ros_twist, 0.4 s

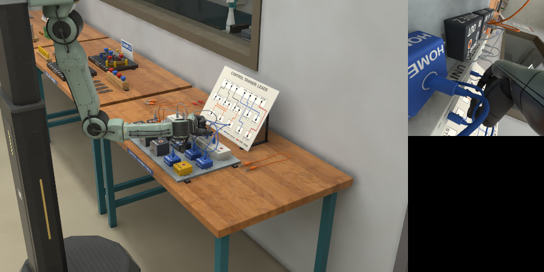R 655 -103 90, 93 -5 -37, 6 100 1, 8, tips 22 37 129, 24 75 131, 8 53 90, -13 49 79. Base. Camera -482 -1840 1078, 48 76 -44, 84 -54 1

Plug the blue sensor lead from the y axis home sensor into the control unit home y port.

twist: {linear: {x: 0.000, y: 0.000, z: 0.000}, angular: {x: 0.00, y: 0.00, z: 0.00}}
gripper: {position: 0.000}
thumb: {thumb_x: 0.002, thumb_y: 0.013, thumb_z: 0.000}
index: {index_x: 0.002, index_y: -0.020, index_z: 0.000}
middle: {middle_x: 0.000, middle_y: 0.000, middle_z: 0.000}
ring: {ring_x: 0.000, ring_y: 0.000, ring_z: 0.000}
cmd_vel: {linear: {x: 0.000, y: 0.000}, angular: {z: 0.000}}
